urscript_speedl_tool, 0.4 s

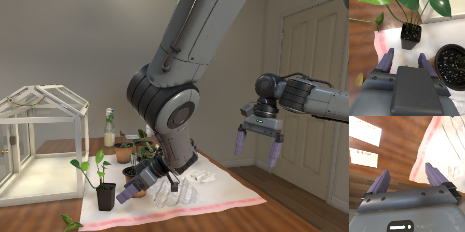R 241 207 660, -17 99 0, -72 -12 69, 94. L -149 345 699, -75 65 8, 10 0 100, 68. Base. Camera 405, 0 14 99, 100 -2 0

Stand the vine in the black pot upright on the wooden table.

speedl(in_tool([0.000, 0.000, 0.000, 0.00, 0.00, 0.00]), a=5) # right
rq_move(0) # right
speedl(in_tool([-0.002, 0.007, 0.008, 0.00, 0.02, 0.03]), a=5) # left
rq_move(71) # left
set_base([0.000, 0.000, 0.000])
